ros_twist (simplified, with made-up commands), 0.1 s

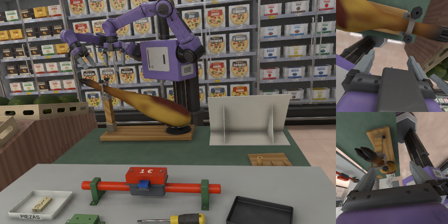R 467 -236 1223, -30 41 -86, -81 -58 1, 94. L 375 -101 1226, 1 -1 -100, 58 -82 2, 94. Base. Camera 1244 1258 1383, -65 -70 -29, -71 70 -9

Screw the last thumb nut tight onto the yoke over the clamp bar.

finished: true
